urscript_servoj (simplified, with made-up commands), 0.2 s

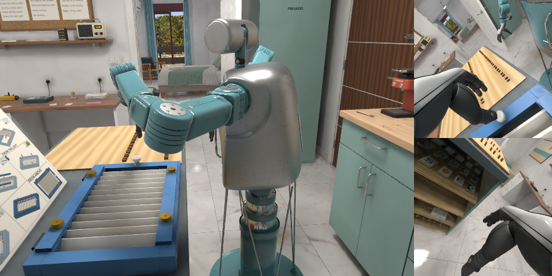R joints 27 112 -79 143 -10 -32 103, 261 -395 795, -8 0 -100, 100 0 -8, 96, tips 15 -12 123, 21 106 124, 4 106 125. L joints 102 82 -71 127 116 -71 -22, 381 257 1043, 1 0 -100, -37 93 0, 48, tips 15 -15 125, 23 -78 126, 4 -78 125. Torso joints 245. Base. Camera -103 1096 1340, 27 -90 -33, -96 -28 -2
right: servoj([0.4669, 1.9491, -1.3712, 2.4947, -0.1796, -0.5655, 1.7958])
right: rq_move(0)
right: set_thumb([0.015, -0.012, 0.123])
right: set_index([0.021, 0.106, 0.124])
right: set_middle([0.004, 0.106, 0.125])
left: servoj([1.7850, 1.4295, -1.2450, 2.2166, 2.0261, -1.2443, -0.3840])
left: rq_move(126)
left: set_thumb([0.015, -0.015, 0.125])
left: set_index([0.023, -0.078, 0.126])
left: set_middle([0.004, -0.078, 0.125])
set_torso([0.245])
set_base([0.000, 0.000, 0.0000])

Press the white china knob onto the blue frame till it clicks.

right: servoj([0.4663, 1.9489, -1.3701, 2.4949, -0.1783, -0.5658, 1.7949])
left: servoj([1.8382, 1.4162, -1.1876, 2.2618, 2.0714, -1.2942, -0.2860])
left: rq_move(69)
left: set_thumb([0.015, -0.005, 0.124])
left: set_index([0.022, -0.088, 0.126])
left: set_middle([0.004, -0.089, 0.125])
